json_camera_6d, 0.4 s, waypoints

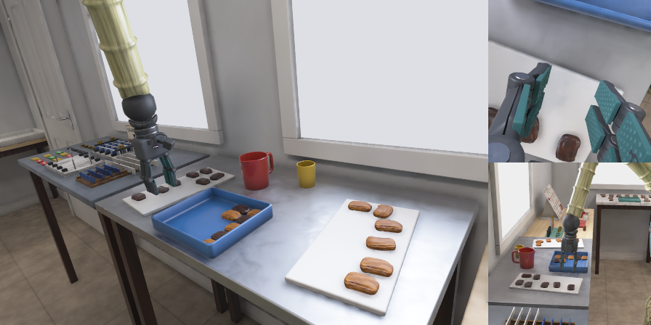R -242 61 899, 15 92 36, -70 36 -62, 50. Base. Camera 391, -12 -94 -32
{"arm": {"position": [-0.242, 0.061, 0.899], "rotation": [0.696, 0.155, -0.701, -0.701, 0.357, -0.617], "gripper": 0.050}, "base": [0.000, 0.000, 0.000]}

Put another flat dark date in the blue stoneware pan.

{"arm": {"position": [-0.333, 0.065, 0.960], "rotation": [0.678, 0.166, -0.716, -0.724, 0.316, -0.613], "gripper": 0.050}, "base": [0.000, 0.000, 0.000]}
